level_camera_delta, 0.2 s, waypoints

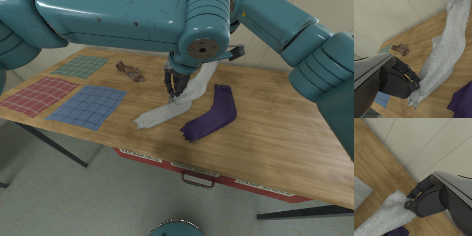R 160 247 561, 0 100 0, 9 0 100, 0, tips 18 44 123, 22 58 126, 3 51 123. L 1 248 305, 0 100 0, 47 -1 -88, 0, tips 17 -49 121, 22 -58 126, 3 -51 123. Base. Head 0 50. Camera 1210, 0 77 64, 100 0 0

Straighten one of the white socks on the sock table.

R501500500t502532482i497473487m501493496 L501500500500500500500t504474484i496528486m502507496 B514538499
